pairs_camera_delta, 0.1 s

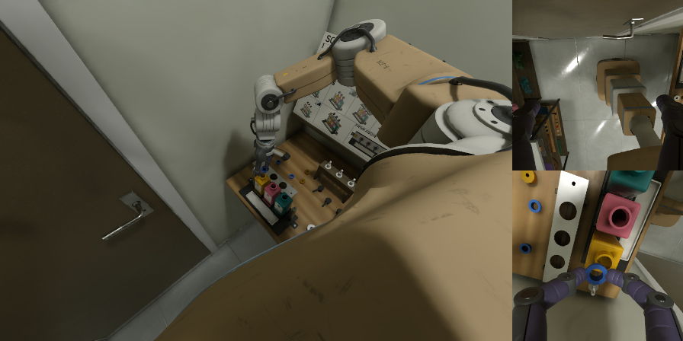R 29 -6 701, 0 57 82, -58 67 -46, 19, tips 0 -19 145, 0 16 145. L -419 41 182, 0 57 82, 77 -53 37, 126, tips 0 75 146, 0 -74 147. Base. Head -40 55. Camera 1588, 0 -57 -82

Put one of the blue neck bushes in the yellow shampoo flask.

R: position x=-3 y=+11 z=-2 rotation rx=-0.3 ry=-0.1 rz=-0.2 grip=-15 thumb thumb_x=+0 thumb_y=+8 thumb_z=-3 index index_x=+0 index_y=-11 index_z=-4 | L: position x=+0 y=+0 z=+0 | base forward=+0 left=+0 turn_left=+0.0
